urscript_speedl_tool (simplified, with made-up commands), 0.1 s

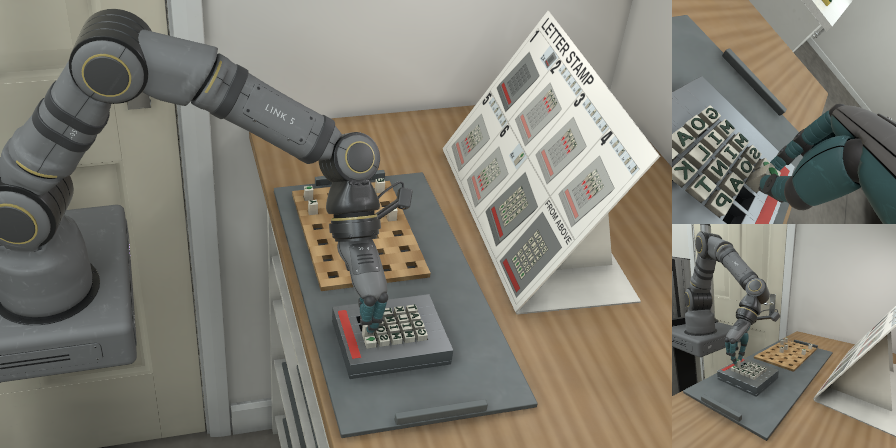R 68 846 852, -1 100 1, 19 1 -98, 1, tips 13 30 104, 14 49 106, 5 37 53. Base. Camera 913, 2 63 78, 100 -3 0

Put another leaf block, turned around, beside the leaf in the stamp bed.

speedl(in_tool([-0.001, -0.001, 0.012, 0.00, 0.00, 0.00]), a=5)
rq_move(255)
set_thumb([0.000, 0.000, 0.000])
set_index([0.000, 0.000, 0.000])
set_middle([0.000, 0.000, 0.000])
set_base([0.000, 0.000, 0.00])
